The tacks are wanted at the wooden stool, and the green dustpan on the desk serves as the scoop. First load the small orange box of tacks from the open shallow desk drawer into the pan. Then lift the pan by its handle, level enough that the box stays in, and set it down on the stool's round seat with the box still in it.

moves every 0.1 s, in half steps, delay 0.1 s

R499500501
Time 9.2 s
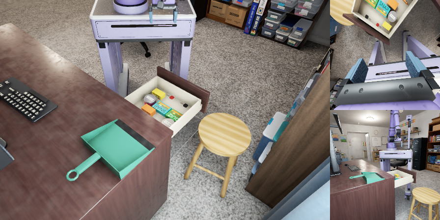C546 R500605490500600500400500493094e478461527

R496512496500504500500
R491532487500510500500
R486556475500516500500
R482576468500522500500
R480586464499524499500
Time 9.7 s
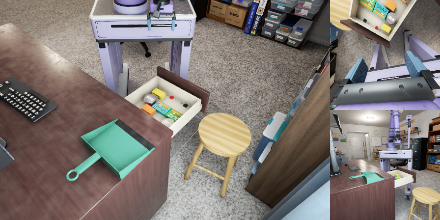C546 R497617484499600501400499505094e484468513

R478590461499522499500
R478590461500522500500
R478590461500524500500
R478588461499526499500
R478588461499526499500
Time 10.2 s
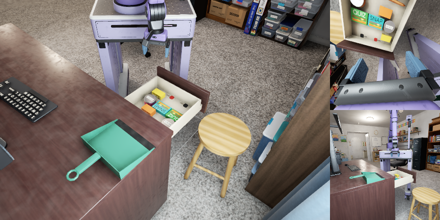C546 R491643473500600501404500528094e487489485

R478590461500524500500
R479588462500524500500
R478590461499524499500
R478590461499524499500
R478590461499524501500
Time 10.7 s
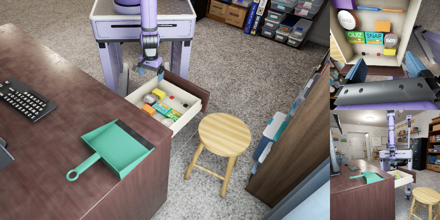C546 R485668462500600501413500549094e482514465

R478588461499526501500
R480582467499522499500
R484578474499518499500
R491566484500512500500
R496552493
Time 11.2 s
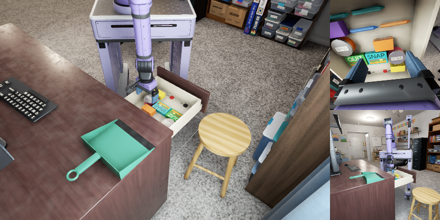C546 R480691453500600501424499565094e478537455

R497536497
R500522500
R500510500
hold
hold
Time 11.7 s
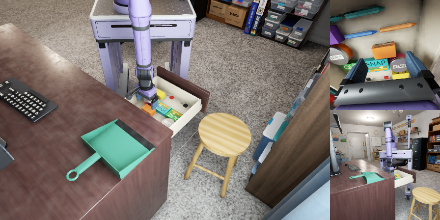C546 R480697453500600500424500565094e477543453

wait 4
R500498503
R500496503
R500496503
hold
hold
R500522500500500500496
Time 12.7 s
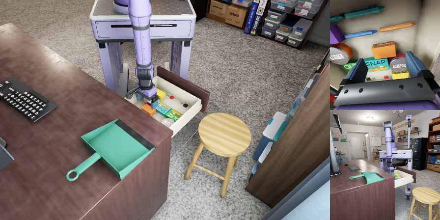C546 R480697453500600500424500565094e478543453

R502546496
R502556496499500499500
R501554499
R500546500
R501536501
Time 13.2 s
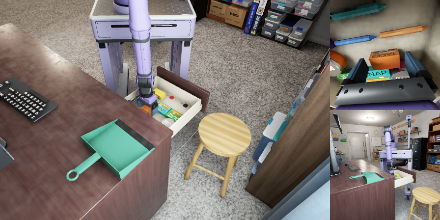C546 R481711452500600500424500565090e477556450

R501520501
R500504500
hold
R499498501499500501477
hold
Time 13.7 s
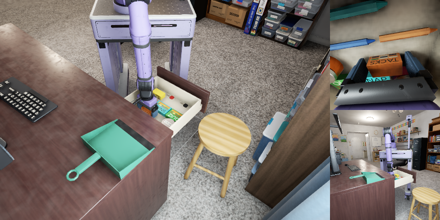C546 R481713452500600500424500565077e477559450

R500498503500500500500
R500498503500500500496
hold
hold
hold
R496476496
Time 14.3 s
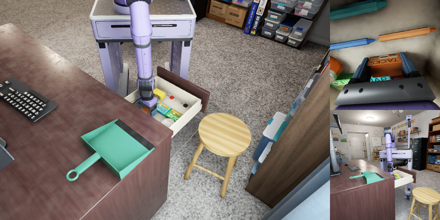C546 R481713452500600499424500565069e478559450

R493450490
R499428490
R506414495
R508404482
R507404466
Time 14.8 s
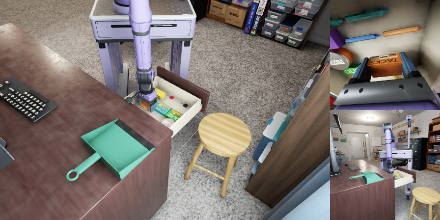C546 R481696450500600499424500565069e478539454

R505406455
R501408450
R494414443
R489422434
R484434426
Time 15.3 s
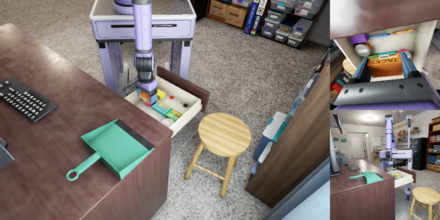C546 R481672435500600499424500565069e480519462

R477444418
R471460415e476496497
R466470409
R462478408
R460486409
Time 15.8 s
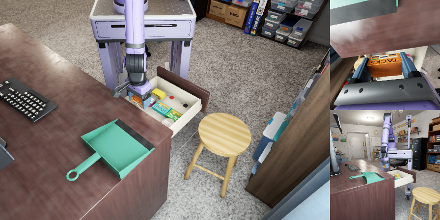C546 R474660411500600500424500565069e474519461

R459492408
R458494406
R457498409
R458502406500502500500
R459504410
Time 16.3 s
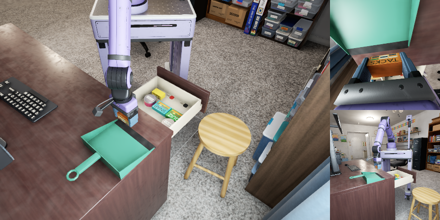C546 R462658385500600500424500565069e466533454

R461502419
R470502438
R481502458
R490500480
R496498496
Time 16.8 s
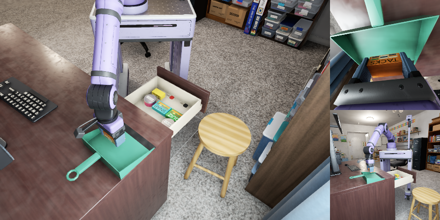C546 R455660367500600500424500565069e461547450

hold
hold
R500518500
R500540500499500501500
R500552503
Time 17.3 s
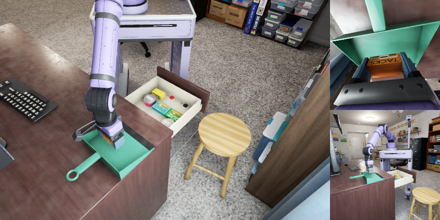C546 R455664367500600500424500565069e461550449

R501552504
R501546501
R500532500497500500514
R500516503
hold
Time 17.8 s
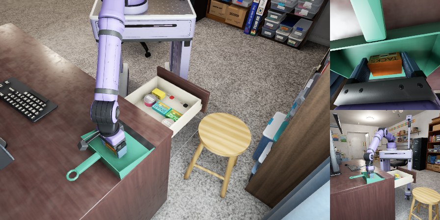C546 R455675367499600499424500565083e461559448

hold
hold
hold
R500478500499500501500
R499456499497500503500
R495436494494500505500
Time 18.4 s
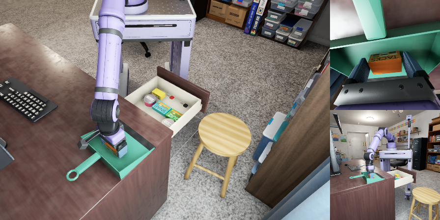C546 R455670367499600498424500565083e462555449

R486424488493500507481
R476426473491500508500
R465438462488502511500
R461462457488502511500
R461482457488500511500
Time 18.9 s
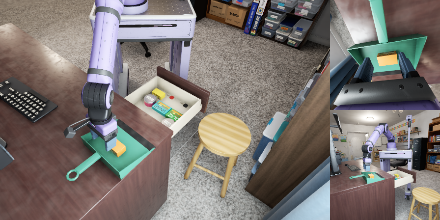C546 R448654358490599488425500566064e463546450

R465498464488500511500
R474500472490500509500
R482502484494500505500
R489502488496500504500
hold
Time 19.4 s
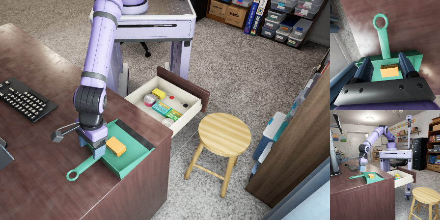C546 R441654351483597481425500566064e462552449

R500498500
hold
hold
R500498503
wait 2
R499516501
R496532501500500500494
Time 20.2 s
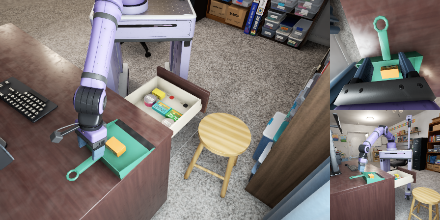C546 R441655351483597481425500566064e462553449

R494542500
R493540495497500500494
R492544494
R492540494500500500496
R492536494
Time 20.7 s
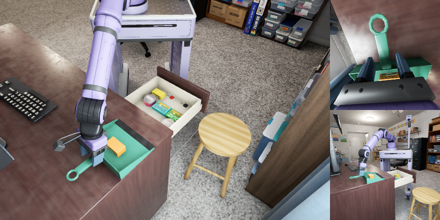C546 R439667350483597480425500566048e460566448

R493526495
R496514498
R500502500
hold
R501498501500500500460
